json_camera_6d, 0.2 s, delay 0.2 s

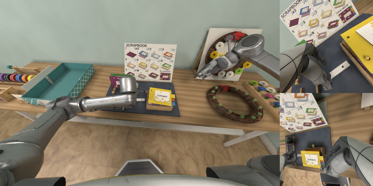R 329 -101 534, -83 56 -2, 5 12 99, 4, tips 16 36 134, 17 66 135, 7 47 80, -11 44 71. L -30 20 662, 0 67 74, -6 74 -67, 15, tips 16 -29 122, 17 -73 124, 7 -47 80, -11 -44 71. Base. Head -3 48. Camera 566, 0 -67 -75
{"right": {"position": [0.329, -0.101, 0.534], "rotation": [-0.555, -0.822, 0.129, 0.055, 0.118, 0.991], "gripper": 0.004, "thumb": [0.016, 0.036, 0.134], "index": [0.017, 0.066, 0.135], "middle": [0.007, 0.047, 0.080], "ring": [-0.011, 0.044, 0.071]}, "left": {"position": [-0.030, 0.020, 0.662], "rotation": [0.998, 0.043, -0.044, -0.062, 0.742, -0.668], "gripper": 0.015, "thumb": [0.016, -0.029, 0.122], "index": [0.017, -0.073, 0.124], "middle": [0.007, -0.047, 0.080], "ring": [-0.011, -0.044, 0.071]}, "base": [0.000, 0.000, 0.000], "head": [-0.052, 0.837]}

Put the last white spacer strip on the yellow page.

{"right": {"position": [0.328, -0.101, 0.534], "rotation": [-0.555, -0.822, 0.129, 0.055, 0.118, 0.991], "gripper": 0.004, "thumb": [0.016, 0.036, 0.134], "index": [0.017, 0.065, 0.135], "middle": [0.007, 0.047, 0.080], "ring": [-0.011, 0.043, 0.071]}, "left": {"position": [-0.021, 0.024, 0.668], "rotation": [1.000, 0.002, -0.006, -0.006, 0.746, -0.666], "gripper": 0.015, "thumb": [0.016, -0.029, 0.122], "index": [0.018, -0.073, 0.124], "middle": [0.007, -0.047, 0.080], "ring": [-0.011, -0.044, 0.071]}, "base": [0.000, 0.000, 0.000], "head": [-0.052, 0.837]}
